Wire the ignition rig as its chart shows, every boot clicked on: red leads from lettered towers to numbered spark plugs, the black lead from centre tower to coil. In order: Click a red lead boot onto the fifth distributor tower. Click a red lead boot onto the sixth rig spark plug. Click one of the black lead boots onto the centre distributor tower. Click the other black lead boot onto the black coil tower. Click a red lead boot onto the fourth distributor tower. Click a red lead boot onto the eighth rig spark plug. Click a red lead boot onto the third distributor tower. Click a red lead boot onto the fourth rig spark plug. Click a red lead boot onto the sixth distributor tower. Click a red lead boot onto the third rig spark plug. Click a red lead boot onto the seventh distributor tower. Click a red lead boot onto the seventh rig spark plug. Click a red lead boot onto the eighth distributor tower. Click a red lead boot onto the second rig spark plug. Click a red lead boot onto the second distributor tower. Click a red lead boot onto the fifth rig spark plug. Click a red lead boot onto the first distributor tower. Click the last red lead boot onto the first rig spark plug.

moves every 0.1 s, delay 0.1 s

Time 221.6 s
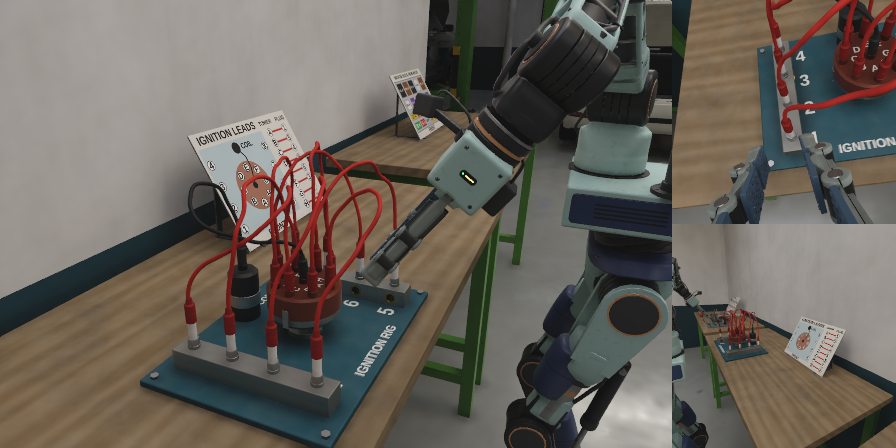C521 R516566393444581519532500595039e596486453

R513457496497500491535
R508470497498501494500
R504484499500501496500
hold
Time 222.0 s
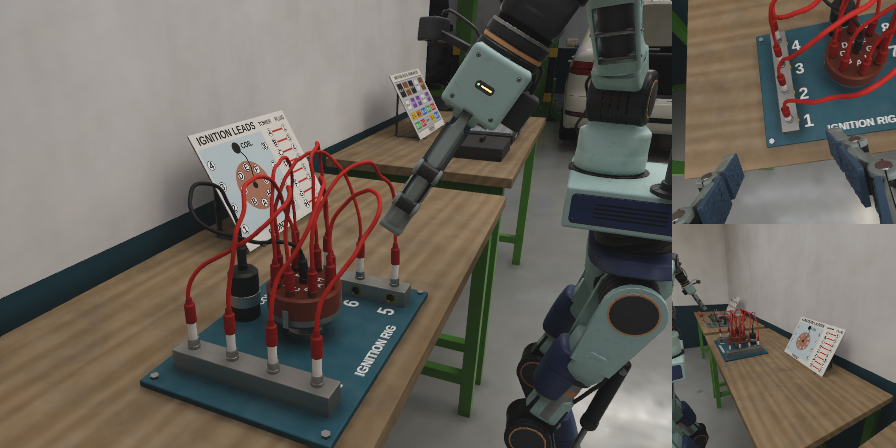C521 R521549391454587515533500595080e596481457

R500500500500500500500
hold
hold
hold
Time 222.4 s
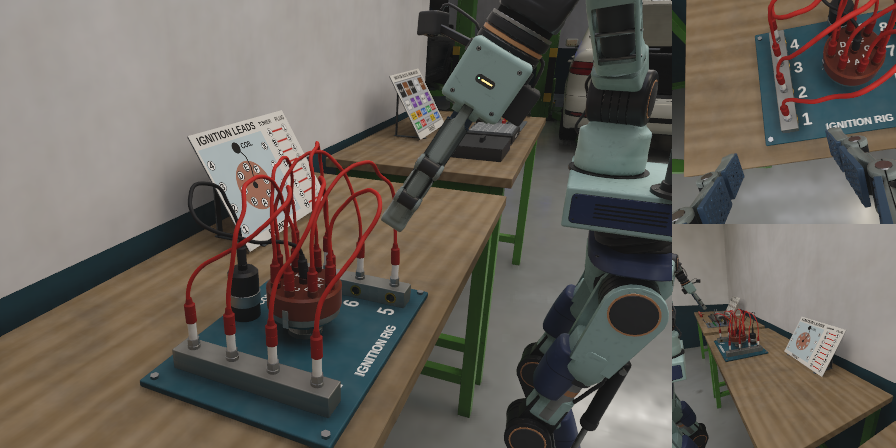C521 R521549391454588516532500595080e596481457

hold
hold
hold
hold
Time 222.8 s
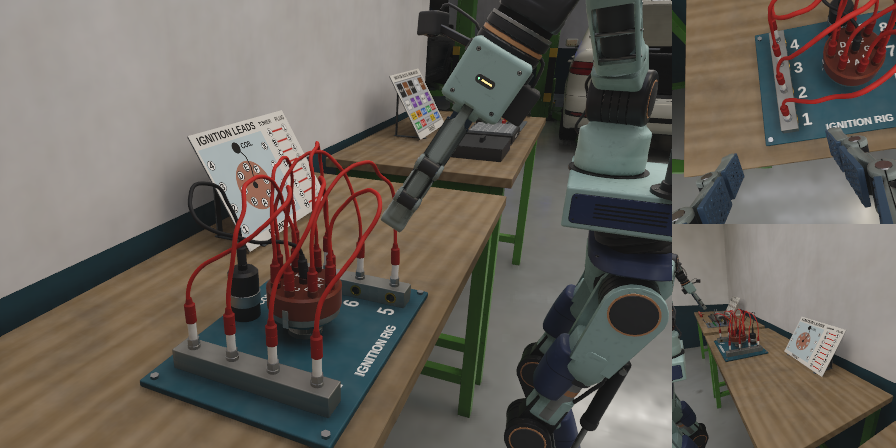C521 R521549391454588516532500595080e596481457

hold
hold
hold
hold
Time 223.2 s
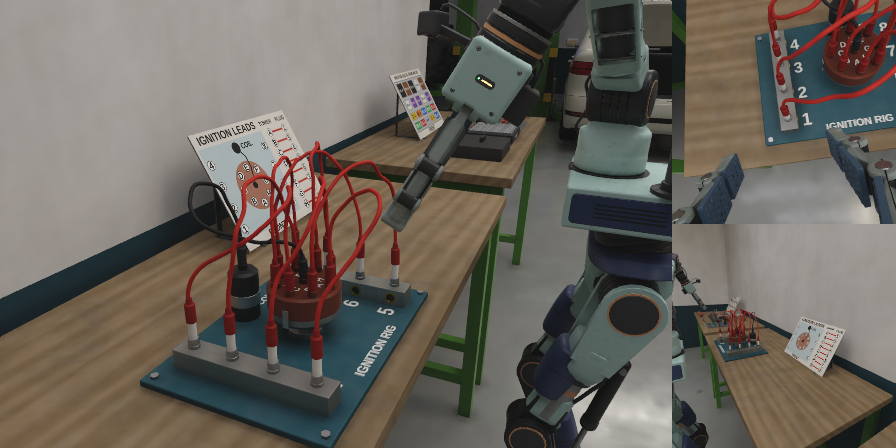C521 R521549391454588516533500595080e596481457

done
